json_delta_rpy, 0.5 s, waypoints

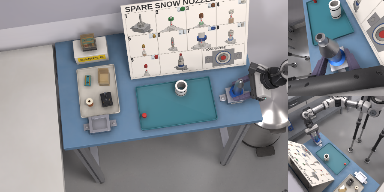R 717 -278 914, 18 66 -73, 96 -27 0, 45. Camera 218 137 2465, 35 -6 -94, -28 -96 -4

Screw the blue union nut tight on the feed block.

{"arm": {"position": {"x": -0.2, "y": -0.3, "z": -0.2}, "rotation": {"roll": -0.3, "pitch": 0.1, "yaw": -33.8}, "grip": 0.36}}
